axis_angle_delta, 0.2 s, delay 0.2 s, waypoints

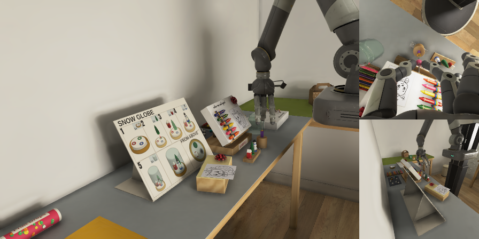R 424 -146 156, -1 0 -100, -43 90 0, 11, tips 0 -19 176, 30 108 169, 0 16 178, -30 108 169. Camera 4 1113 518, 56 -79 -27, -82 -56 -6

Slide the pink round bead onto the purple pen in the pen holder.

position: 0.0 0.0 -4.2; rotation: 0.05 -1.00 -0.06 0.2; gripper: 0.0; thumb: 0.0 0.2 -0.1; index: 0.0 0.0 0.0; middle: 0.0 -0.4 -0.1; ring: 0.0 0.0 0.0
